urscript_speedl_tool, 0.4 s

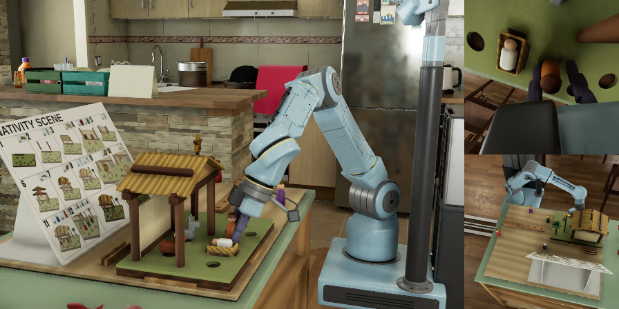R 8 395 1051, -40 91 -9, -22 0 98, 35. Base. Camera 446, 0 21 98, 100 0 0

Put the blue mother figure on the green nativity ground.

speedl(in_tool([0.028, -0.006, -0.059, 0.00, 0.00, 0.00]), a=5)
rq_move(130)
set_base([0.000, 0.000, 0.000])
